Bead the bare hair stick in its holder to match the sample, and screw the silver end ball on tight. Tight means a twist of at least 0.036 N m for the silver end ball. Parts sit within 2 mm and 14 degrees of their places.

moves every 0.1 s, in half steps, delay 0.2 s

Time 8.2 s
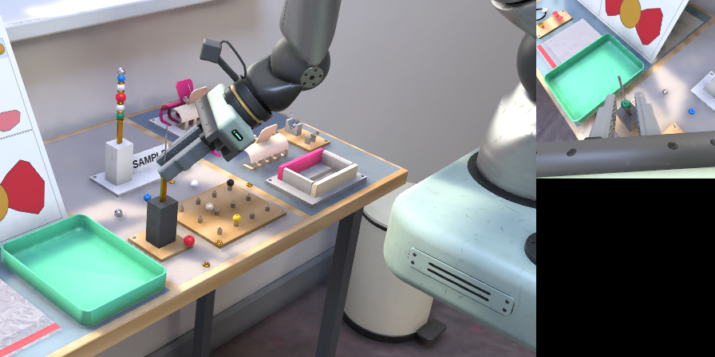C528 R479634495429569485480500598022e533508480

R516500506500504500500
R529502516502508499500
R530516535501518497500e486516482
R521530554500528496500e469534478
R505538559501530497500e465538489
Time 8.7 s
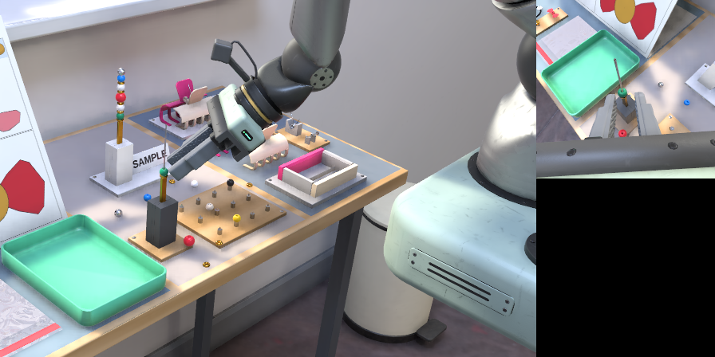C528 R484636500428569491488500599022e532509478

R491538560501532497500e465540495
R486534558500534500500e468536496
R483530557501536502500
R484530559503534501500
R481528558503534501500
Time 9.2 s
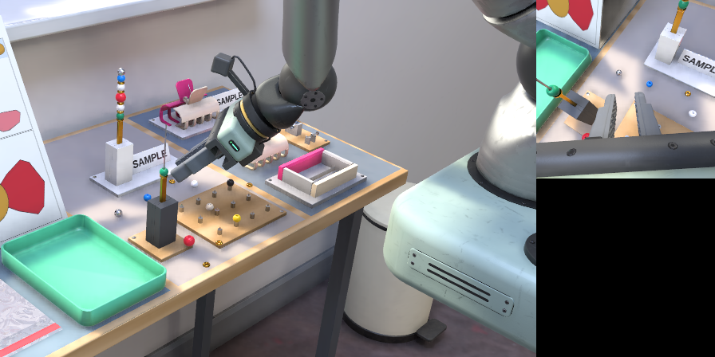C528 R482645516430570514519500598022e523519477

R483524562502534504500
R486522565502532504500
R490518567502530504500
R492516562502528506500
R498514546502522506500
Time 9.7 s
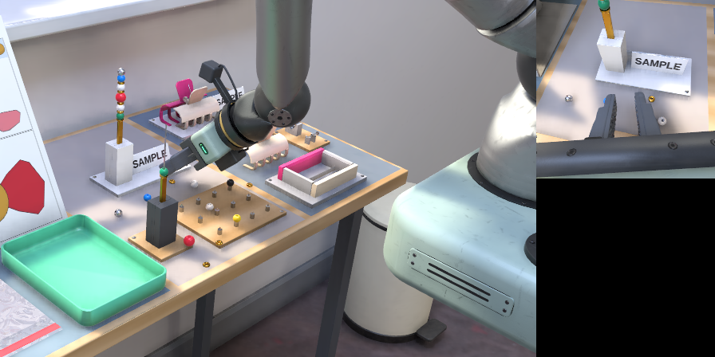C528 R478652534436568536548500587022e516529478

R502514530501514502500
R502508514
hold
R500498500
hold
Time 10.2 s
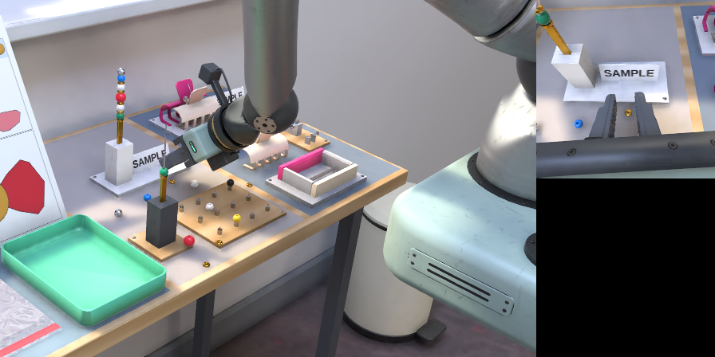C528 R478655541439566543558500581022e513533479

R500502500
R500518500
R500532500e485532504
R500532500e485532504
R500524500501500502500e488524503
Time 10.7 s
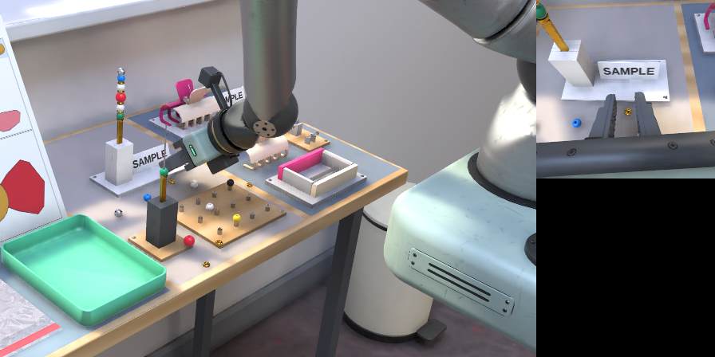C528 R478659541439566543558500581022e512537479

R500516500
R500510500
R500504500
hold
R500504500499500498486
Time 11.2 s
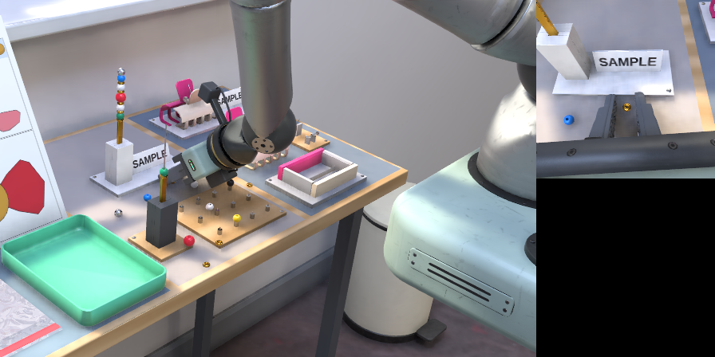C528 R478662541438565544558500581022e510541479

hold
hold
hold
R499500498
R498484494500498500500
R498464490499494498500
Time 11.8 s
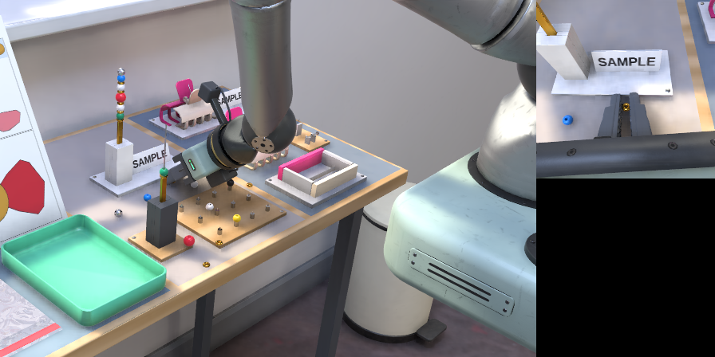C528 R478662541439566544558500581009e510541479

R501440478498484496500
R498420466498476496500
R498414455498470496500e561404511
R500416448498466496500
R500420444497466499500
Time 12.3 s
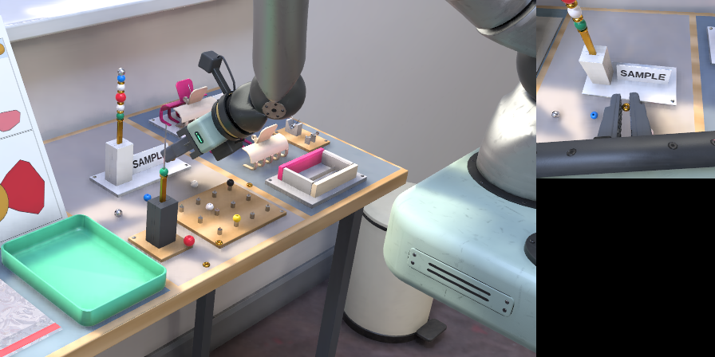C528 R478645534434568532543499590009e521522479

R499424437497466499500
R498430435500464500500
R499432431500464500500
R500434424499464503500
R501436421499466503500
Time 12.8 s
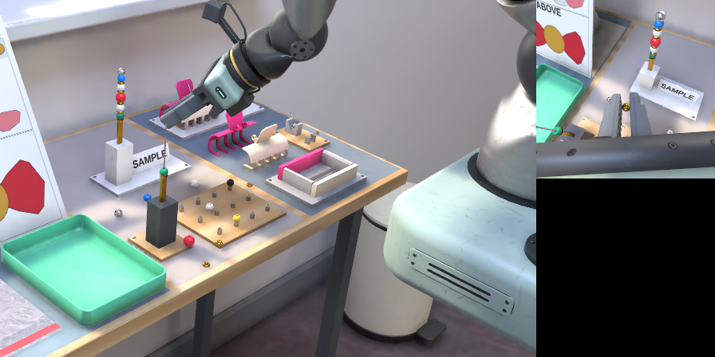C528 R477624516428569508511500599009e541501481

R500446424499472503500
R500458433499476503500
R500476450499482503500
R500490465499490503500
R500498480
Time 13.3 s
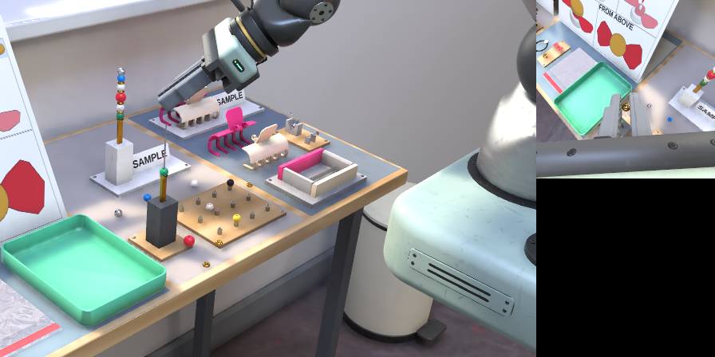C528 R478610498426566490486500599009e557491481

R499500494
hold
hold
R501512502
R503526501
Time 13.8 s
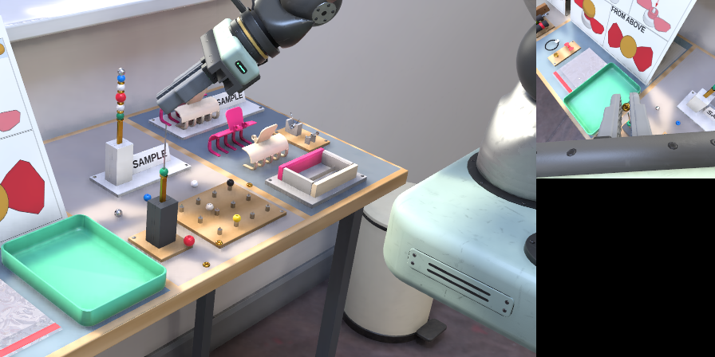C528 R478610495426566488484500599009e557491480

R500526500
R500516500
R500514500
R500520500
R502534499
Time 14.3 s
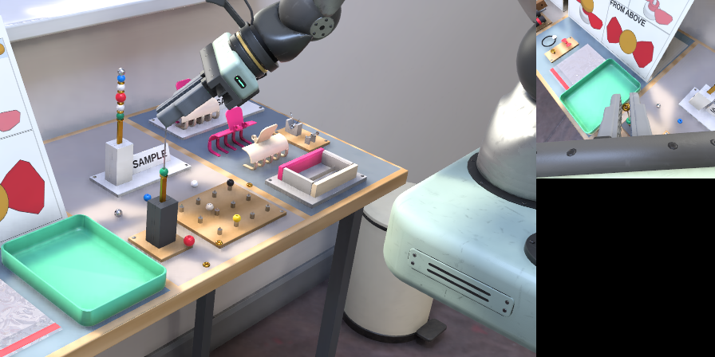C528 R478616495426566488484500599009e551495479

R500546500
R500558500
R500558500
R500542500
R500522500
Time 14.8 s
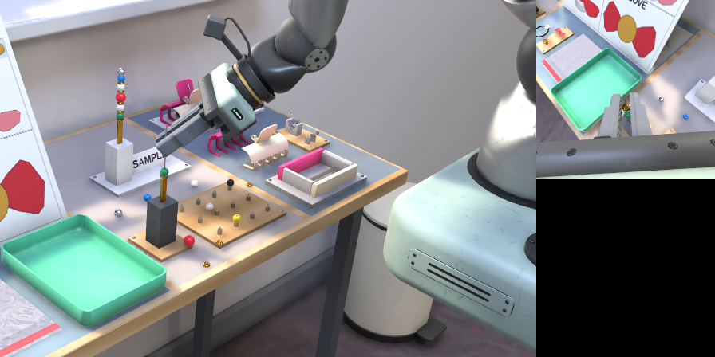C528 R478629495426566488484500599009e537504477

hold
hold
hold
R500500500500498500513
hold
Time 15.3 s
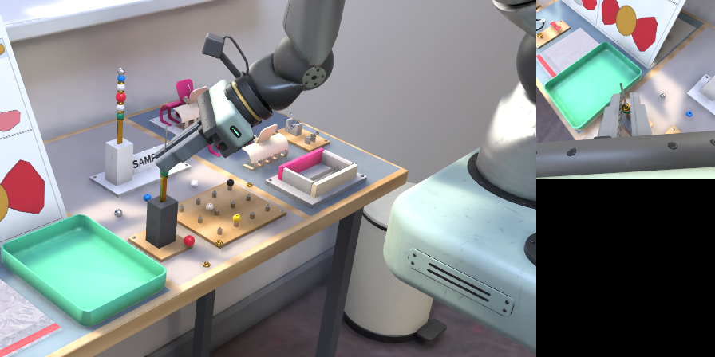C528 R478632495426566488484500599009e534507477

hold
hold
R510500502500502500500
R528498510
R539504529500504500500
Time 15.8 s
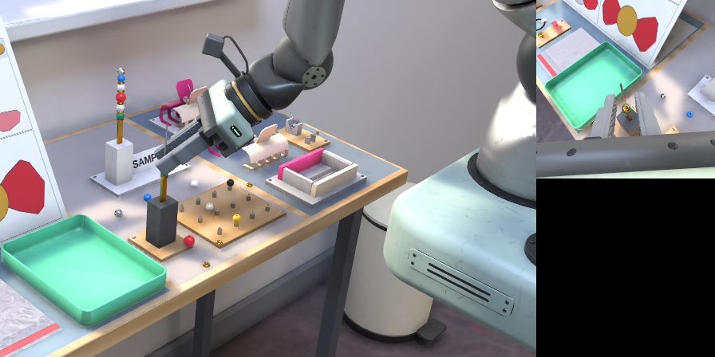C528 R479632495426566488484500599022e534507477

R536522559499510498500
R523540579499516498500
R512552589499518498500e438564522
R504558592501520497500e437576520
R501560593502520499500e447572538
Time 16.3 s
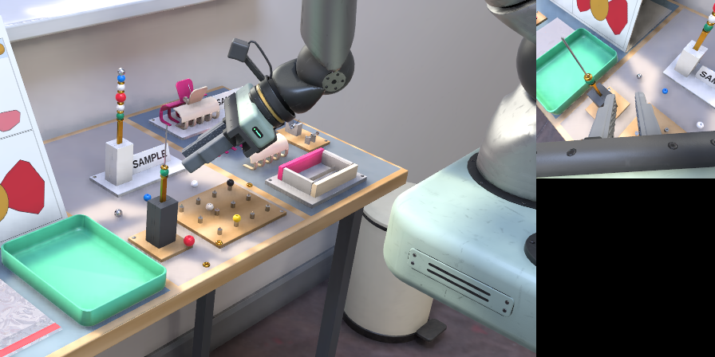C528 R487639512426567496495501600022e526515484

R500552591500518500500e460564548
R499544585500516500500e470552548
R499532568502512499500
R498522546
R498512527500502500500
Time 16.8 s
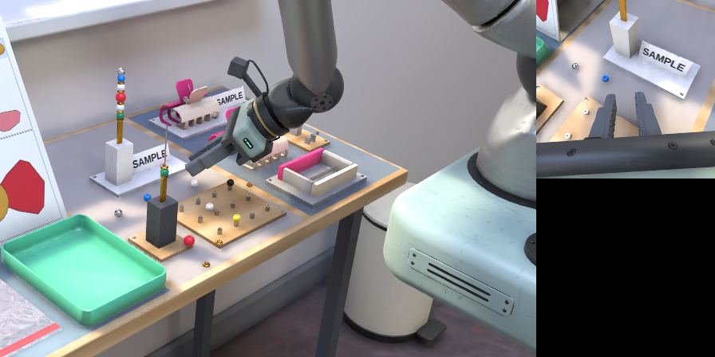C528 R487653536427567508510500599022e515531495

R500506511500502500500
hold
hold
hold
R499516498
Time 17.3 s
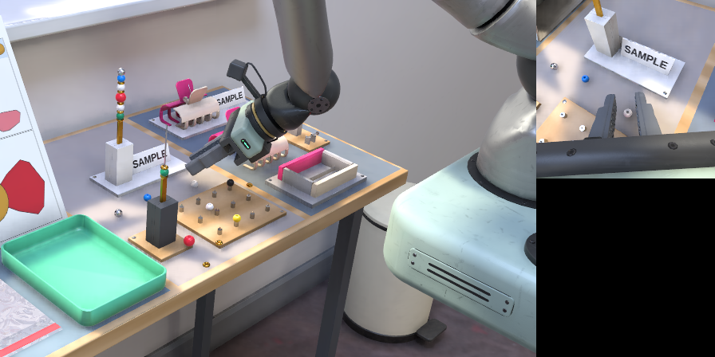C528 R487655539427567509512500599022e514533498

R499532498
R500532500
R500524500
R502516499
R500508500
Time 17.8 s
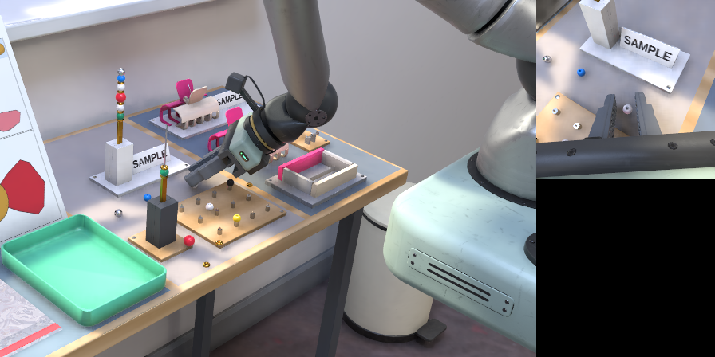C528 R486661539427567509512500599022e512540499

hold
hold
R500500500500500500486
hold
hold
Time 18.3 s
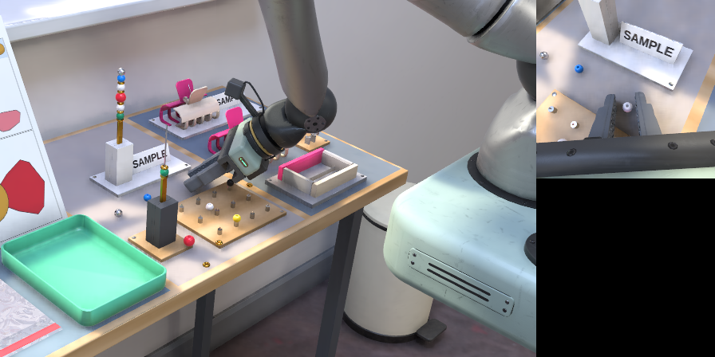C528 R486662539427567509512500599011e511541499

hold
R501498497
R500486489
R498470479
R493452464500496500500
R490436452500490500500
R488424446500488500500
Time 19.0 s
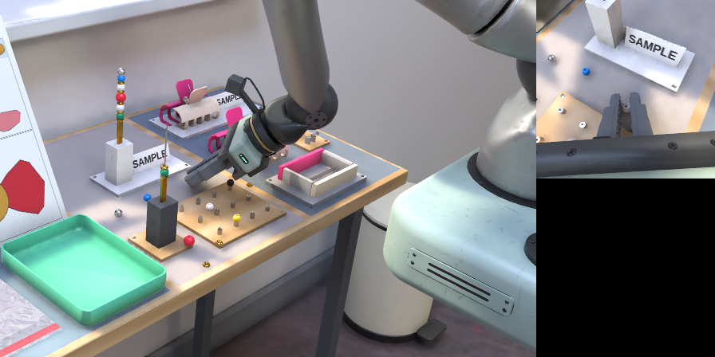C528 R486657535427567508511500599010e514534494

R486420447499486498500
R484418448499484498500
R486418447500484500500
R485420445500484500500
R486422443500484500500
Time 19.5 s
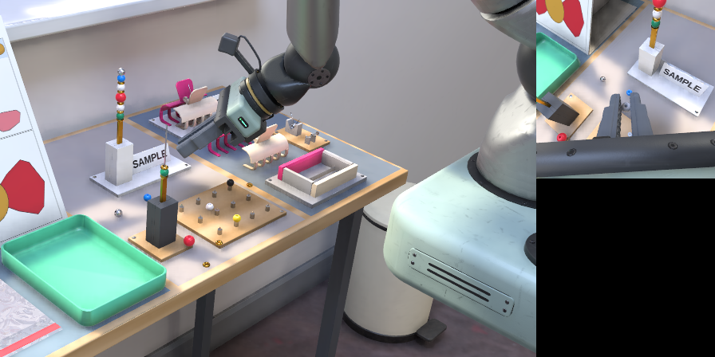C528 R482635521427568499498500600010e530510485

R487424440500484500500
R487428438498486501500
R488442437
R491458443500496500500
R491480454
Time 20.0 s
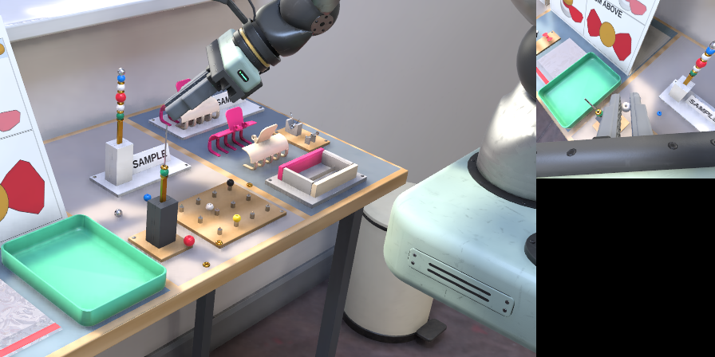C528 R479614504427567489485500599010e552494480

R494496470
R497500484
hold
hold
hold
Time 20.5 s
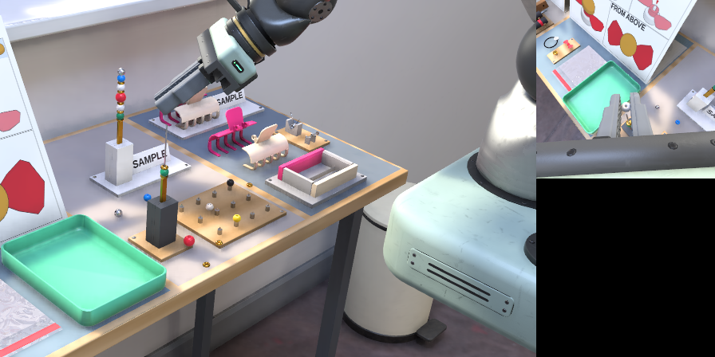C528 R477610495427568488484500599010e557492478

R502512499
R504522500
R503520501
R503516501
R500516500
